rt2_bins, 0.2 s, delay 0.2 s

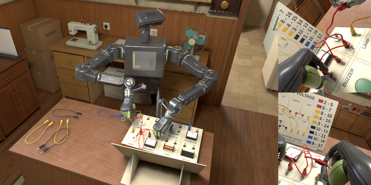R 490 -35 911, 27 31 -91, 93 -32 16, 1, tips 17 34 106, 19 56 108, 7 45 62, -10 43 56, -22 42 51. L 538 114 838, 2 -4 -100, -70 71 -4, 0, tips 13 -36 124, 16 -56 126, 7 -45 63, -10 -43 55, -22 -42 51. Base. Camera 1494 65 1827, -81 -6 -58, -8 100 1

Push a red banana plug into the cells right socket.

0 128 128 128 128 128 128 255 128 128 128 128 128 128 128 128 128 128 128 128 128 128 128 129 127 133 128 128 128 255 128 128 128 128 128 128 128 128 128 128 128 128 128 128 128 128 128 128
